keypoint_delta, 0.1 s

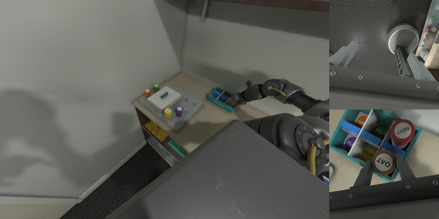R 483 552 548, 5 83 56, 100 0 -8, 49. L -467 265 -87, 0 100 0, 83 0 56, 110. Base. Head -34 50. Camera 634, 0 77 64, 100 0 0

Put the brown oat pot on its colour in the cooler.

R500512499505500500496501501 L500500500 B500500500
